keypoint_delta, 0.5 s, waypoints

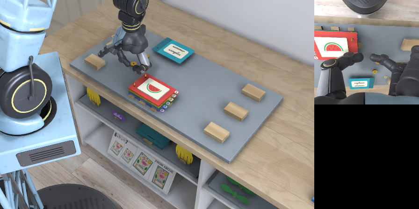R -94 884 1023, -5 100 4, -77 -6 64, 16, tips 0 -20 158, 30 122 159, 0 19 160, -30 119 162. Camera 973, 0 72 69, 100 0 0

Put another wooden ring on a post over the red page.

R438505690503500498496500504t500498500i500503497m500502500r500506495
